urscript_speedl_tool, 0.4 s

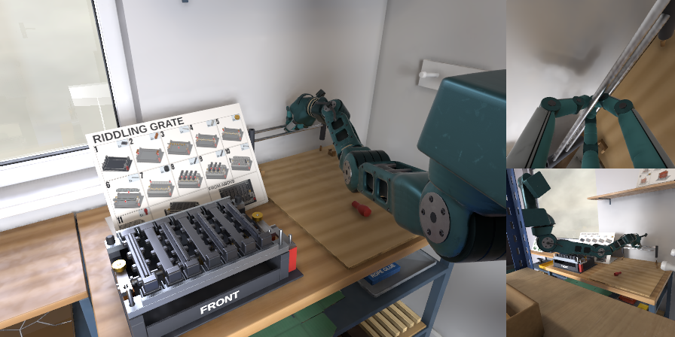R 120 422 1112, -36 68 64, 33 73 -60, 0, tips 0 -8 148, 5 3 151, -5 3 151. Base. Camera 562, -1 46 89, 100 1 0

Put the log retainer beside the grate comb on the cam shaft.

speedl(in_tool([0.008, -0.003, -0.023, 0.04, -0.03, 0.00]), a=5)
rq_move(210)
set_thumb([0.000, 0.000, 0.000])
set_index([0.000, 0.000, 0.000])
set_middle([0.000, 0.000, 0.000])
set_base([0.000, 0.000, 0.000])
